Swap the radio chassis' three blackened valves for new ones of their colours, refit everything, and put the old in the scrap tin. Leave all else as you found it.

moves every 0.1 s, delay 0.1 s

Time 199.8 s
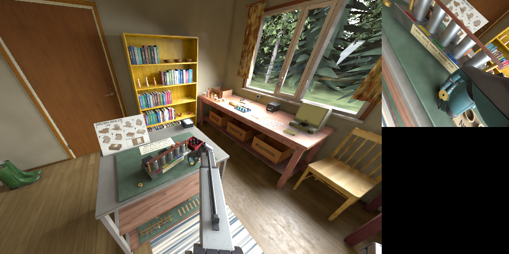C531 R501692431500600500420500560019t515529622i524563623m506563622r492529570l484530560e524641393

R500485501
R499479502r500500496l500501498
R497475505t502514495
R496472509t502516495i498492498m500493498
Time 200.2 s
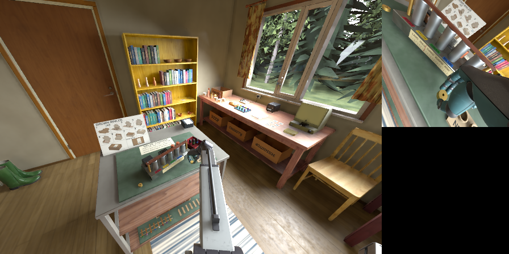C531 R500685432500600500420500560019t515529622i524563623m506563622r492528566l483530558e524636393

R496471513t502517494i498490498r500501497
R495472516t502518494m500492497
R493473519
R491473522
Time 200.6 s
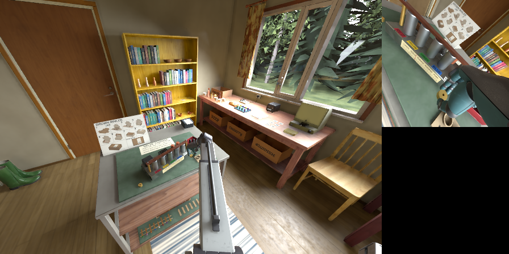C531 R499672436500600500420500560018t515530622i524563623m506563623r492529564l483531556e522625398

R490473527
R489472531
R488473534
R488475535
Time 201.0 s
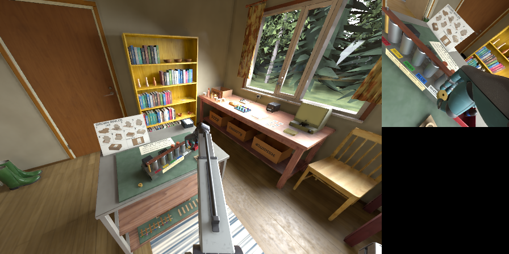C531 R495659448500600499420501560018t515530622i524563623m506562622r492529564l483531556e519614409

R488478534
R489482530
R492491521
R496499512
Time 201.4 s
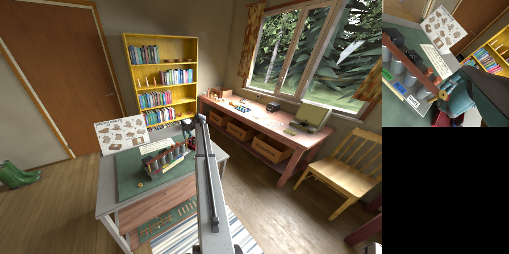C531 R490649462501600499420501560018t515530622i524563623m506562622r492529564l483531556e515605424

R498503505
hold
hold
hold
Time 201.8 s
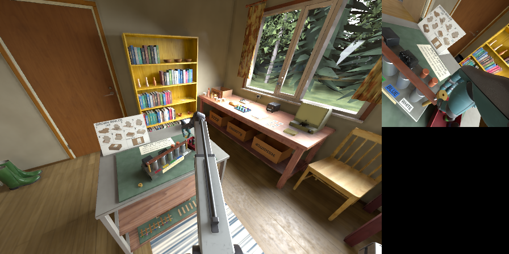C531 R489649465500600500420501560018t515530622i524563623m506562622r492529564l483531556e514604427

hold
R499507501
R499513502
R499515501
R500514501
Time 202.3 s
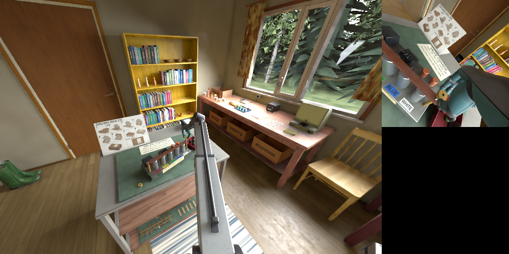C531 R489651465500600500420500560018t515530622i524563623m506562622r492529564l483531556e514607427

R500512501
R500509500
R499505500
hold
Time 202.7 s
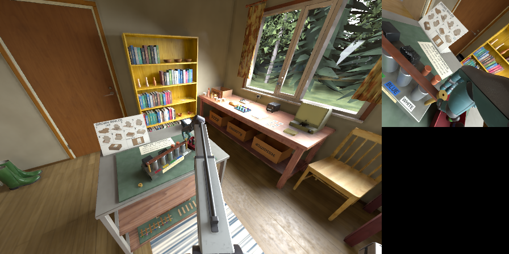C531 R489656465500600500420500560018t515530622i524563623m506562622r492529564l483531556e514611427

hold
Rt501513496i499494498m500495498
hold
hold
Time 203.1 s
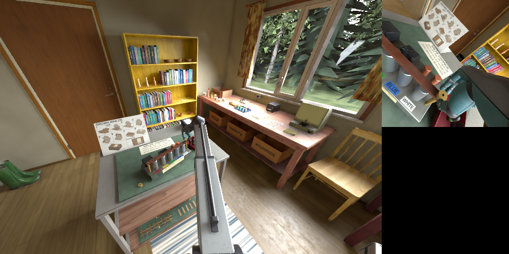C531 R488656465500600500420500560018t515529622i524563623m506562622r492529564l483531556e514611427

R499501500
hold
hold
R499502500t501514496i499493499
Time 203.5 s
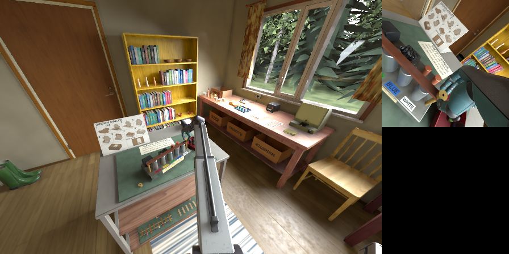C531 R488656465500600500420500560019t515529622i524563622m506562622r492529564l483531556e513611427

R499503500500504500500t501516494i499492498m500494497
R499503500500523500500t502518494i498491498m500493497
R499502500500543500500i498491498m500492497
R499502500501552500500t503519493
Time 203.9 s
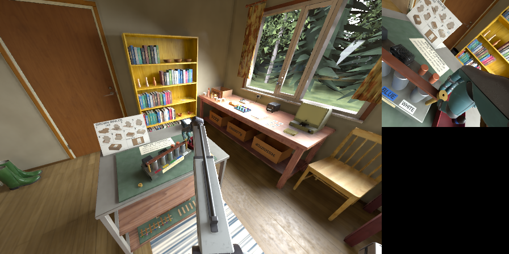C531 R488657465500600499436501577018t513529622i523562623m506562622r492529564l483531556e511611424

R498502500501554500500
R497502499501554500500
R497502500500555499500t505518494m500491496
R497502500500555499500
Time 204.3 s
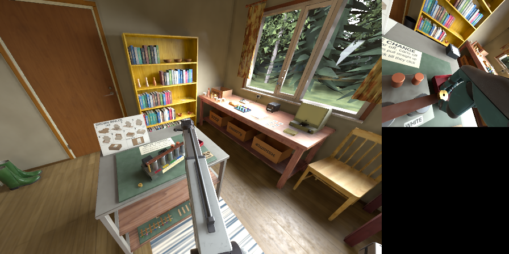C531 R488657465499600499512501599018t511530622i523563623m506564623r492529564l483531556e496612413

R498502500500551499500t505513496i499493498m500492497r500500499
R498501500500532499500t502504499i500498499m500497499
R497501500500513499500t500499500i499500500m499500500r499500500
Ri500501500m500501500r499500500
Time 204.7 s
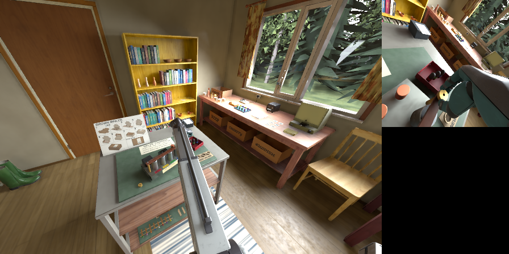C531 R488657465500600500565500576019t512530622i523564623m506565623r492529564l483531556e480611418

R498502499t500499500r500500499
Rt500498500i500500499m500500499r501500500
Rt500496500i500502500m500501499
Rt501493500i500507499m500504499r500500503l500500502
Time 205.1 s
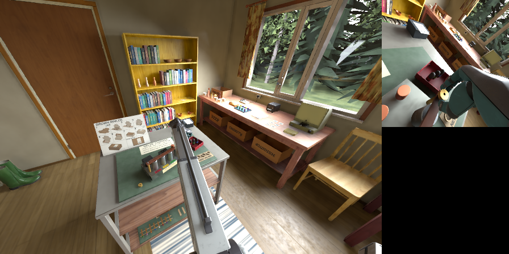C531 R488657465500600500566500575024t511529622i523566623m506568623r493529564l483531556e479612418

Rt502493500i500509499m500507499r499501506l499500508
Rt503496500i500507500m500507500l500499508
Ri500502500m500503500r499500503l500500506
Rm500499500r500500506l500500506
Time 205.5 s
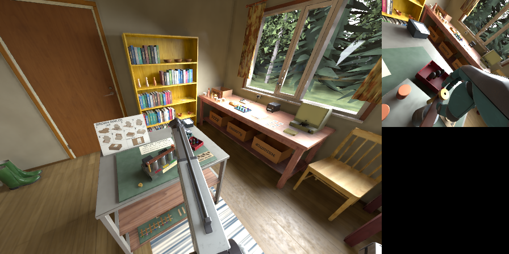C531 R488657465500600500566500575038t513522622i523575623m506575622r492530571l483531563e479612418

Rt501500500m500498500
R501501501l500500504
R502501501r499501502l500501502
Rr499501502l500501502
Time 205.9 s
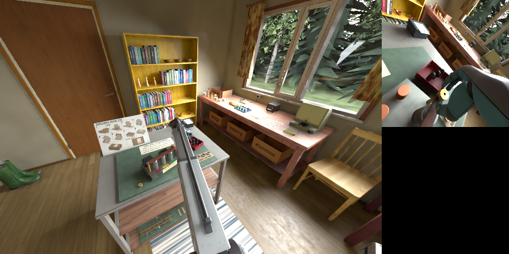C531 R488657465500600500566500575037t515522622i523574623m506574622r492530576l482531568e479612418

hold
Rr500501501l500501502
hold
R501502503500497500500
R504502509500492500500
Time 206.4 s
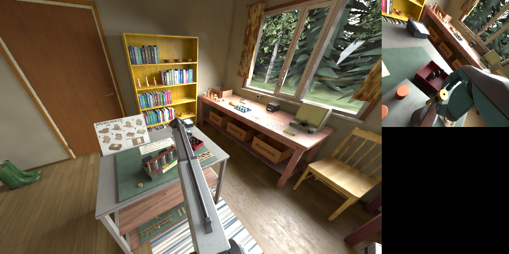C531 R488657465500600500566500575037t515522622i523574623m506574622r491531578l482532570e479612418

R503502513500489500500
R498501515500488500500
R497501516500488500500t501502500
R501502517501488500500t501504500
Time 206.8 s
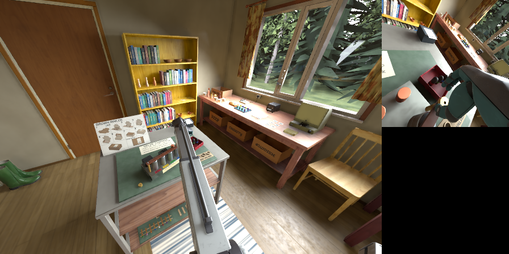C531 R488657471500600499553501585041t514518622i523574623m506574622r491531578l482532570e483612421

R506502514501488500500t500506499
R511502509500488500500t499507499
R513501503500487500500t497506499
R513501497500487500500
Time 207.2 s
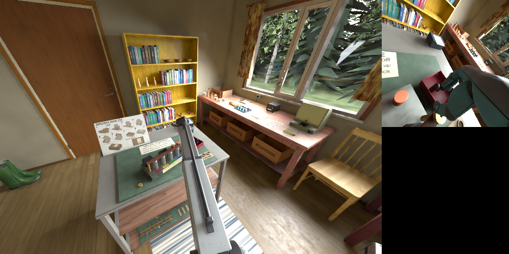C531 R491657476500600500536500593035t520524621i523574623m506574622r491531578l482532570e488612424

R509502491500488500500t494499500
R503502487500488501500
R496502485500487501500t496494501
R490502486500487500500t498492502
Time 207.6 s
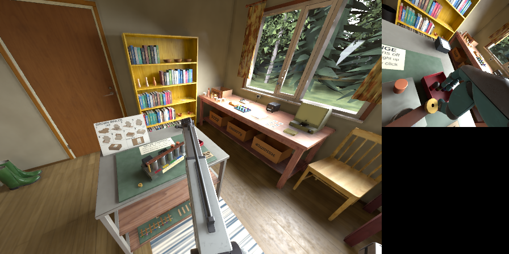C531 R494657472500600500518500598030t513529620i523574623m506574622r491531578l482532570e496612421

R485502491500488500500t501491502
R481502497500488500500t505491502
R480502503500488500500t509495502
R483502509500488500500t510500501
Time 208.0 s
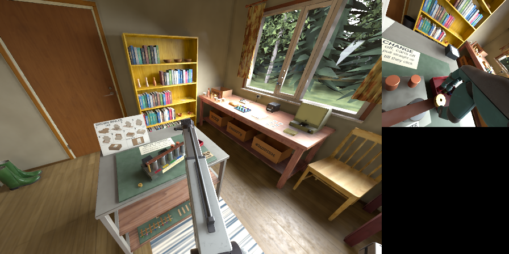C531 R488657469501600500499500600043t508516622i523574623m506574622r491531578l482532570e496612417

R489503513500488501500t508505500
R496503515500488501500t505508499
R502502514500488500500t502509499
R508502511500488500500t499509499
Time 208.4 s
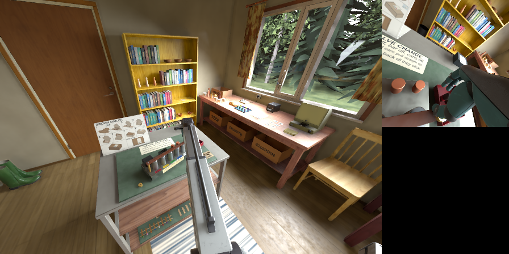C531 R484657474500600500481500598043t521516623i523574623m506574622r491531578l482532570e496612422

R512502505500488500500t495507499
R513502498500487500500t493503499
R511502492500487500500t493498500
R507503487500487500500t494495501
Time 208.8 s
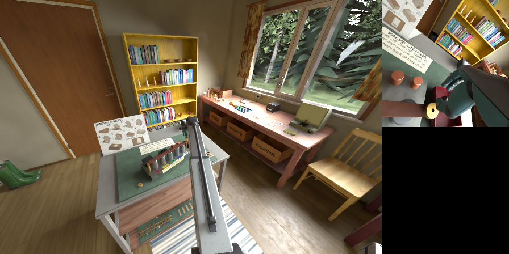C531 R489657475501600500463500593029t518529620i523574623m506574622r491531578l482532570e503612426

R500503484499488501500t496492502
R494502484499488501500t499490502
R488502486499488500500t503489502
R482502490500488500500t508491502
